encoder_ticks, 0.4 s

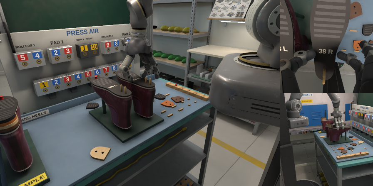R joints -11 25 -26 125 14 36 67, 499 -88 207, 6 0 -100, -32 -95 -2, 54, tips 0 -40 166, 30 94 176, 0 38 169, -30 95 176. Torso joints 849. Base. Camera 108 547 479, 47 -78 -42, -86 -51 -2
1923,2338,1755,3466,2212,2453,2814,54,0,-40,166,30,94,176,0,38,169,-30,95,176,849,0,0,2048

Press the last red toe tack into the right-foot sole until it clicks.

1890,2303,1721,3458,2155,2506,2839,57,0,-42,166,30,112,166,0,39,169,-30,113,166,849,0,0,2048
